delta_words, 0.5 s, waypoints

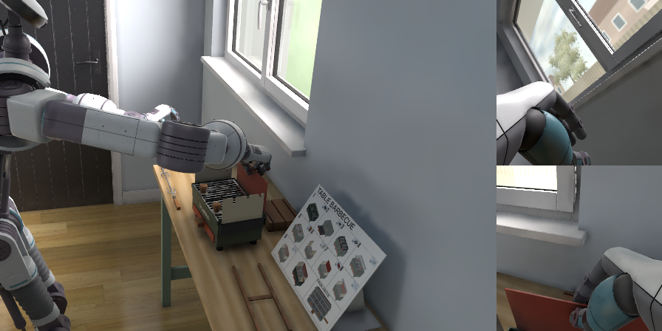R 72 818 1682, -9 87 48, 94 -8 33, 0, tips 21 49 153, 29 67 154, 6 68 154. L -286 869 2217, 39 69 61, -36 73 -58, 20, tips 21 -38 153, 30 -78 155, 6 -78 155. Base. Camera 1053, 3 43 90, 100 -7 0

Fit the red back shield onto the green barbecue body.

R right 1 down 13 away 1 tipleft 1t502522491i500485494m500493497 L right 0 open 1t501500500i500499499 B500500500
